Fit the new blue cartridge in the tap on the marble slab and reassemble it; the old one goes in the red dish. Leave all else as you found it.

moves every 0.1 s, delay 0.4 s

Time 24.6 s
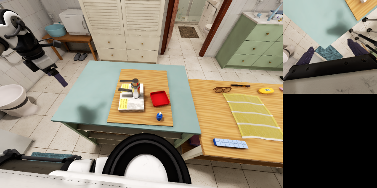C553 R402588336500600503583502445110e415552248

hold
R508500501500503500500
R520499504501508500500
R533499506502521498500
R541499507503537496500e498508505
R542499507503547495500e500500505
R540499506502550495500e501498508
R536499505501550494500e501498512
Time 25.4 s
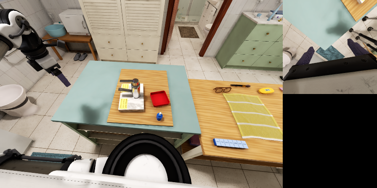C553 R409588338501600504575502434110e415553248

R533500504500550493460e502497515
R531500504500550493460e503493518
R530500502499550494460e504493521
R529499501497550494460e506491524
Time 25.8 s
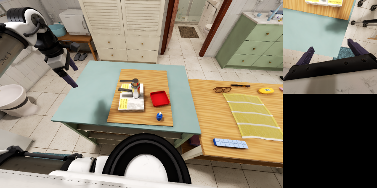C553 R425587340511599503517501401110e415553252

R527500501496550495466e507492527
R525500502495550495500e510488529
R524500502495550496500e511487529
R523500501494550497500e512490530
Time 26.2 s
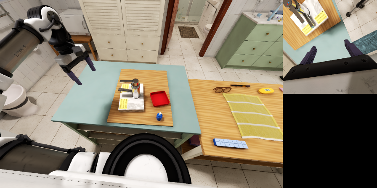C553 R438587342518598490448501414077e416550260

R523500502494550498500e514487528
R522500503494550499500e514490528
R521500503494550501500e513494527
R521500504494550502500e513493523
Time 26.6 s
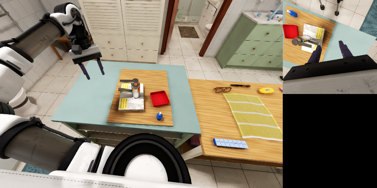C553 R448587342510596473405501469057e421545272

R521501505495550502500e515488520
R521501506495550503500e514489517
R522501507496550504500e512493516
R523501509497550505500e510496514
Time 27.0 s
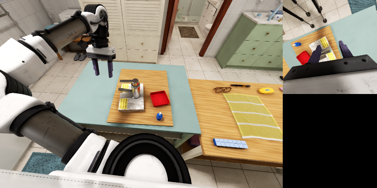C553 R457588344486593465408500538057e426542283

R525501510498550505500e508498511
R527502511499550505500e506500509
R529503512500549505500e504501507
R533505513501549505500e503502506
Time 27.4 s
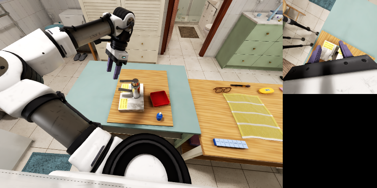C553 R466588347460589480455500589057e431539290

R537507513501550505500e502505506
R538510511501543504500e501507507
R533515509501530502500
R522516506501516501500
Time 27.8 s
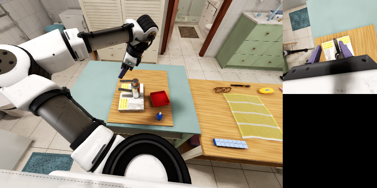C553 R478589352449585512523500597057e434539293

R510515503501507500500
R502511500
R500508499
R500504500
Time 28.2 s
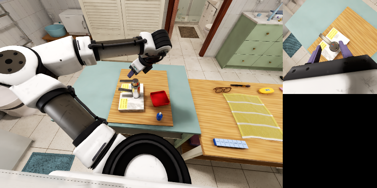C553 R491594355457583536564501577057e435542297

hold
hold
R499501500
R498508502500499500500
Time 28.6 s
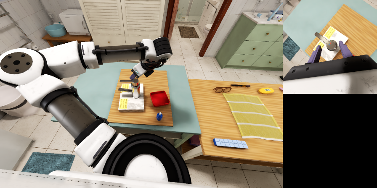C553 R492598356458583537565500576057e434543298

R497517503
R498523503500499500500
R499525502
R500521501e502506505
R500516500
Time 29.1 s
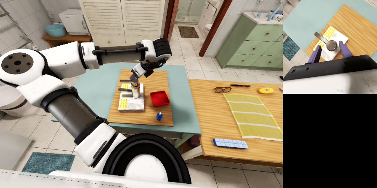C553 R491600356457583536565500576057e434545298

R500511500
R500508499500500500460
R500504500500500500460
R500502500500500500460
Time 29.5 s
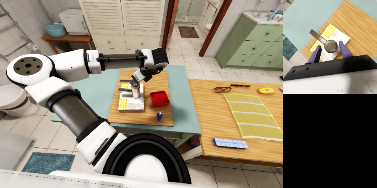C553 R491609357457583536564500577057e434548300

R500501500500500500460
R501500500500500500461
hold
hold
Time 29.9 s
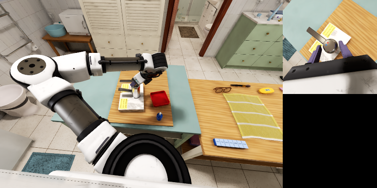C553 R491612357457583536564500577043e434549301

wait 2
R501493500
R501487500
R501483500500500500500
R500485500
R500493501
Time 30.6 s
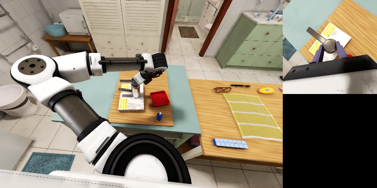C553 R491612356457583536564500577039e434549300

hold
hold
hold
R504495504500501500500
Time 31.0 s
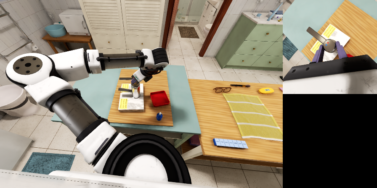C553 R491607357457583536564500577039e434547299

R509491509500504500500
R519495518500509500500
R527504526500515500500
R530513530500519500500e513507518
R529517528501520500500
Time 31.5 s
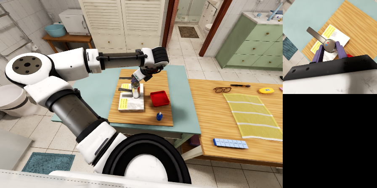C553 R492605358457583536565500576039e435547301

R527519525501520500500
R525521523500520499500
R523525522500521499500
R522527521500521500500
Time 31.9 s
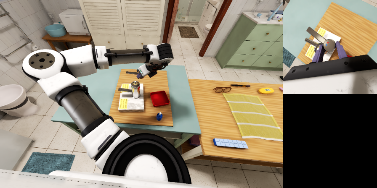C553 R502608368466583544580501561039e440549307

R521531518501520500500
R519535517500520499500e501520506
R517542514500520499500e501522505
R515547512500518500500
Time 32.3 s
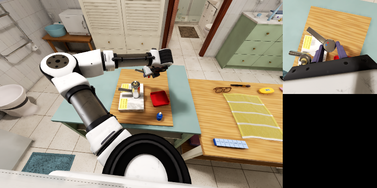C553 R512617378480583552593500536039e442557312

R510547507501513500500
R505541504501508499500
R502530501
R501520500
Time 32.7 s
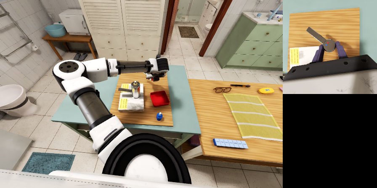C553 R520632384494583555600501509039e443566315

R500511499
R500506500
R499503500
R500502500
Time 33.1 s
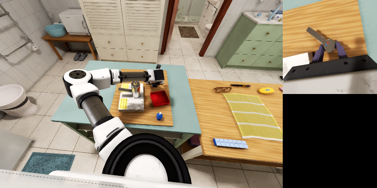C553 R522647386501583556600500499039e443574316

R500502500499500500500
hold
hold
R500501500500500500519
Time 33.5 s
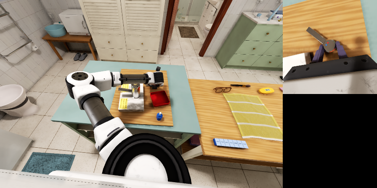C553 R522649386500582557600500499039e443575316

R500500500
hold
hold
hold
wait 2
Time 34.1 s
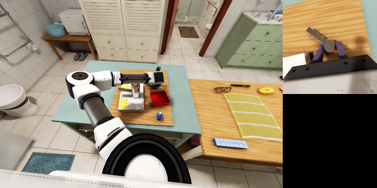C553 R522649386500583556600501499042e444575316

hold
R499489499
R498476498
R495462495500501500500
R490455491500502500514
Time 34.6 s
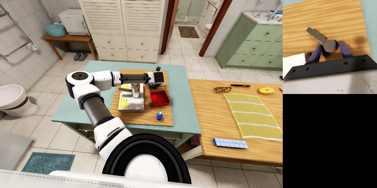C553 R522649386500583556600500499058e443575316

R483453486500503500500e482467477
R478455481500503500500e478468470
R474459477e475472464
R471463474500502500500e475476459
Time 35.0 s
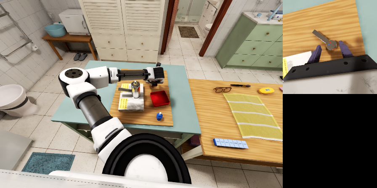C553 R520636384501583556600500498058e440567312

R468466472
R467469471500500500500
R466474470500498500500
R466481472499496500500
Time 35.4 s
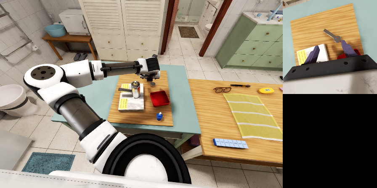C553 R510619375503583556600500494072e430555298

R473491478499496500500
R482501485500497500500
R491508492500498500500
R497510497
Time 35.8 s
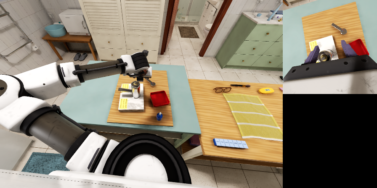C553 R496608363502583556600500497072e421549278

R499508500
R500505501
hold
R500501500
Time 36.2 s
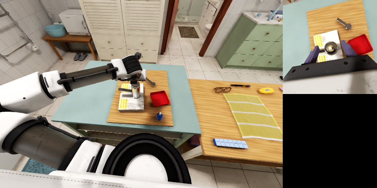C553 R491609359500583556600500500072e419551272

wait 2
R500506500
R500512500e501502503
R500513500
R500510500
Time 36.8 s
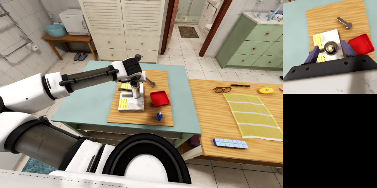C553 R491611359500583556600500500072e419552272

R500507500
R501505500500500500460
R500503500500500500460
R500502500500500500460
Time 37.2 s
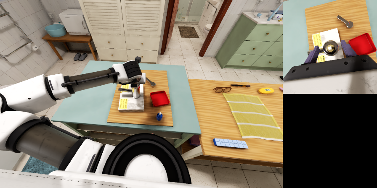C553 R491615359500583556600500500072e419553273

hold
R500500500500500500460
R500500500500500500460
R500500500500500500490
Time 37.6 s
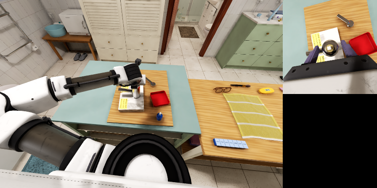C553 R491617359500583556600500500072e418554274

R500500500500500500490
R500500500500500500490
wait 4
R500494500
R500487500
R500481500
R500481499
R500484500
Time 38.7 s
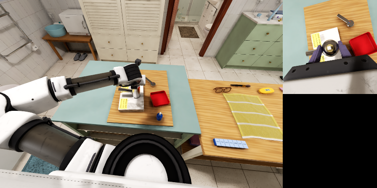C553 R491617359500583556600500500053e419554274

R500485501
R500487500
R500491500
R499495501
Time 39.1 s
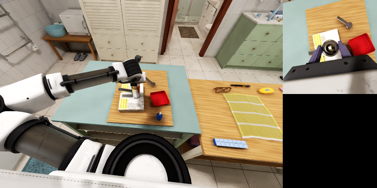C553 R491610359500583556600500500053e419550272

hold
R500500500
hold
hold
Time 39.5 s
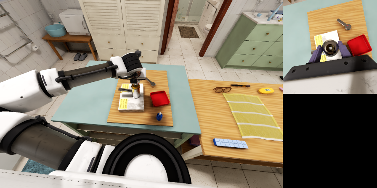C553 R491606359500583556600500500053e419549271

hold
R498493504
R496489510500499500500
R492496523e504498510
R488509535500498500500e504505518
R485521543500498500500e504513524
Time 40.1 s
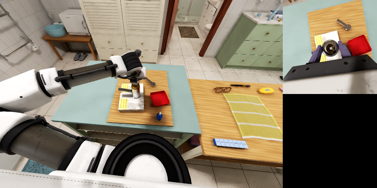C553 R491605359500583556600500500053e419548271

R483527545e504518525
R484532545501499500500
R484535543501498500500
R486538541
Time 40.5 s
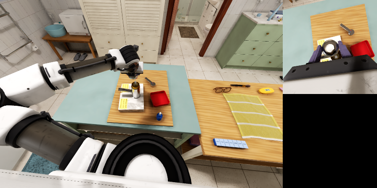C553 R486607372499583556600500502053e421550278

R486541539
R487544535
R489546531e509529521
R493544522500499500500e507525515
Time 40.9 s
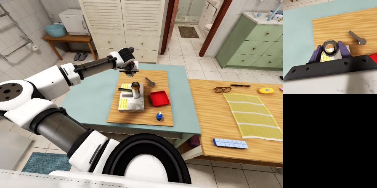C553 R480621389498583556600500504053e423560288

R496540513e506522511
R498530505
R500520502
R500510500
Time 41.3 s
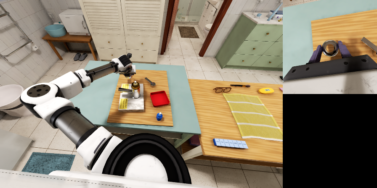C553 R475639402497583556600500504053e426572296

R500507499
hold
hold
R500501500500500500519
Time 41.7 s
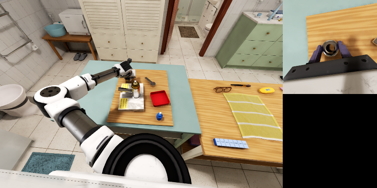C553 R475647403497583556600500505053e427576298

R500500500
hold
hold
hold
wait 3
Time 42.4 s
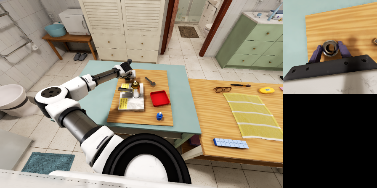C553 R475648403497583556600500505057e427576298

R500489499
R501477497499499500500
R503464488495492499500
R505459478490485499494
R509459468486478498500e508464506
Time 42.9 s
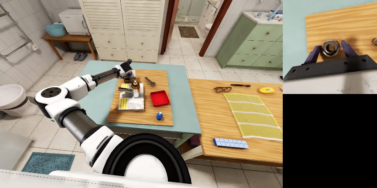C553 R475648403497583556600500505072e427576298

R511462461483473496500e510466507
R513465456482469493500e510472506
R515468453481467491500e508480504
R517470452482468489500e504483499
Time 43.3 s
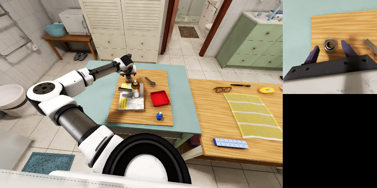C553 R476633397491587548598500519072e428564298

R519472451484470488500e499488494
R519475451487475488500e494492488
R518480454490480490500e492493485
R514490465493488493500
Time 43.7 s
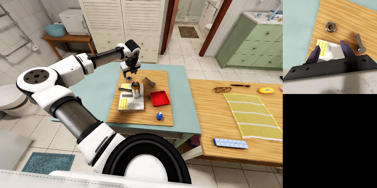C553 R482620379486597520581499558066e431555299

R510499477
R505506488
R502509495
R500508499
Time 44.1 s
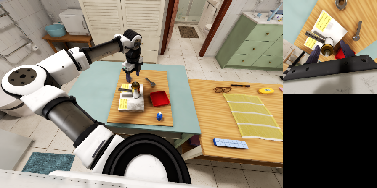C553 R489611361498600502558499581066e428553294

R500506500500499500500
R500503501
hold
hold
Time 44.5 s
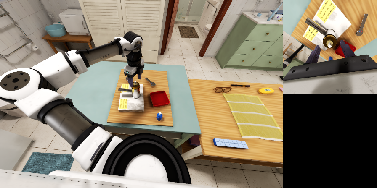C553 R491613356500600500557500582066e427554293

hold
R500507500
R499513501
R499514501e500504501
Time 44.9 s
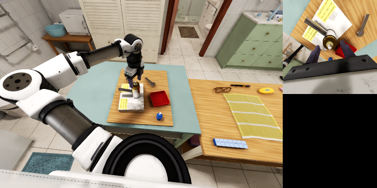C553 R491614357500600500556500583066e427555293

R500510500500500500460
R500505499500500500460
R500502500500500500460
hold
hold
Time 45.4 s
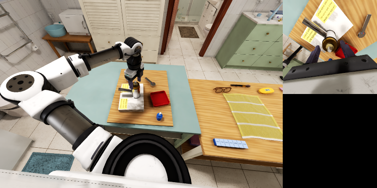C553 R491618357500600500556500583066e427556293

R501500500500500500460
R501500500500500500490
R501500500500500500490
R501500500500500500490
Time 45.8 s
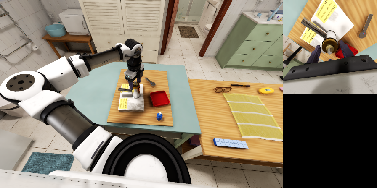C553 R491619357500600500556500583048e427556293

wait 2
R501500500500477500500
R501500500500454500500e502490499
R501500500500442500500
R501500500500441500500e503483497
R501500501500440500500
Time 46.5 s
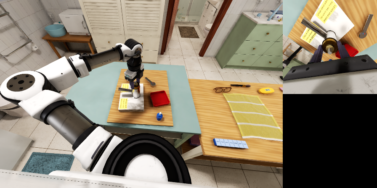C553 R491619357500600500555500584047e427556293

R501500501500440500500e505484499
R501500501500440500500e502495500
R501500502500440501500e500501501
R500500502500440501500
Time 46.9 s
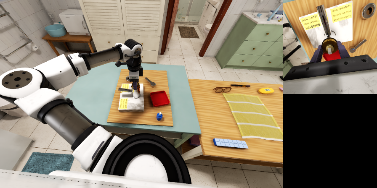C553 R491619357500600500479500598047e428551292

R500500502500440500500e500500500
R500500502501440500500e500501500
R500500502501440501500
R499500502501440501500e500500500
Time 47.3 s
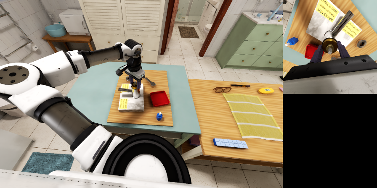C553 R491619356500600499413500550047e429549292

R499500502500440501500e500502501
R498500502500440501500
R498500502500440502500
R498500502500440502500e501501502
